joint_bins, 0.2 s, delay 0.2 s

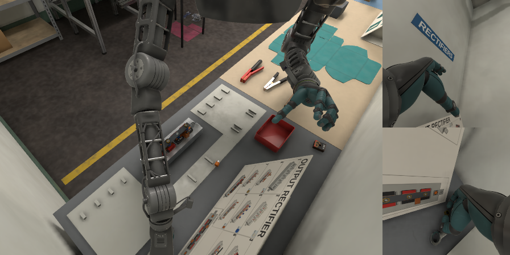R joints 48 11 -57 31 34 -30 24, 702 -196 -6, 1 0 -100, 100 7 1, 12, tips 17 28 106, 18 67 108, 7 44 74, -10 41 66. L joints -25 3 -15 134 35 -1 4, 460 93 395, 77 -61 -15, -50 -44 -75, 96, tips 15 12 123, 21 -106 124, 4 -106 125, -13 -107 122. Torso joints 485. Base. Camera 800 -137 805, -58 -2 -81, -7 100 3

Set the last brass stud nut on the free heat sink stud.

128 128 128 128 128 128 128 13 128 128 128 128 126 128 128 128 128 128 128 128 128 128 128 128 128 128 128 255 128 128 128 128 128 128 128 128 128 128 128 128 128 128 128 128
